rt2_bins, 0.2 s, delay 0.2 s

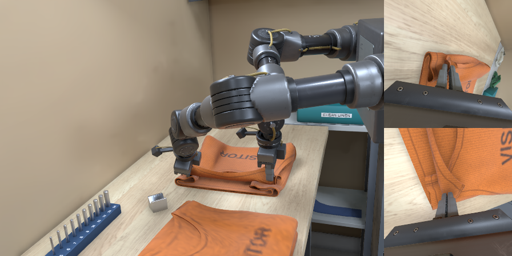R 388 67 945, 1 -26 -97, -13 -96 25, 2. L 649 38 945, 18 -64 -75, -10 -77 64, 6. Base. Camera 318 1142 1470, 25 -91 -32, -97 -24 -8

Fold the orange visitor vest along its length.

0 128 130 128 131 127 129 208 128 129 129 127 129 128 203 128 128 128
